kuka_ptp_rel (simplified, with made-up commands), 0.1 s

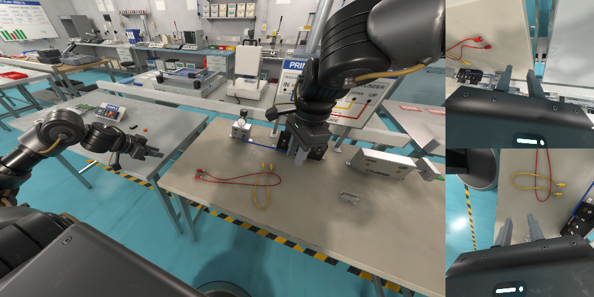R joints 142 -2 -128 99 -46 45 -106, 482 -39 252, 3 -4 -100, 89 45 0, 32. L joints -14 74 32 127 -71 -6 95, 448 463 120, 62 -27 -73, 40 92 0, 32. Torso joints 692. Base. Camera 127 33 546, 70 29 -66, 38 -92 0

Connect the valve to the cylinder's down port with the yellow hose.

R: PTP_REL {A1 -0.89, A2 0.21, A3 0.26, A4 -0.16, A5 -1.27, A6 -0.46, A7 5.21}
L: PTP_REL {A1 3.58, A2 0.59, A3 -5.95, A4 0.71, A5 1.97, A6 -2.15, A7 1.46}
